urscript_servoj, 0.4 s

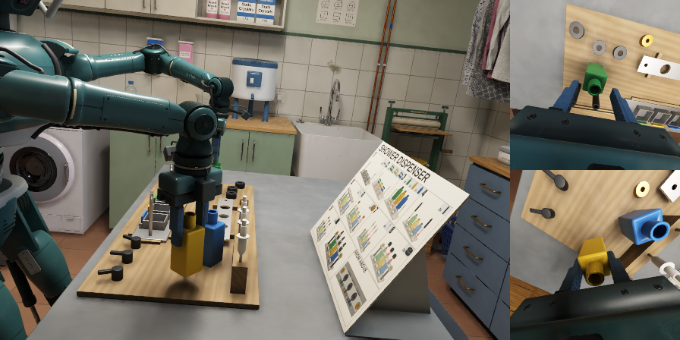R joints 98 51 -105 87 -84 82 -104, 515 -304 111, 0 1 -100, 65 76 1, 44. L joints 107 43 -115 86 -76 78 38, 522 253 131, -1 0 -100, -2 -100 0, 58. Torso joints 422. Base. Camera 590 -981 426, 5 96 -26, 99 -2 10
servoj([1.7086, 0.8893, -1.8270, 1.5119, -1.4719, 1.4236, -1.8236]) # right
rq_move(154) # right
servoj([1.8589, 0.7441, -1.9994, 1.4991, -1.3329, 1.3642, 0.6611]) # left
rq_move(119) # left
set_torso([0.422])
set_base([0.000, 0.000, 0.0000])

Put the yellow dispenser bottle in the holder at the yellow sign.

servoj([1.8817, 0.8431, -1.7632, 1.5580, -1.3642, 1.6127, -1.8136]) # right
rq_move(176) # right
servoj([1.7776, 0.7342, -2.0188, 1.4891, -1.3794, 1.2818, 0.6691]) # left
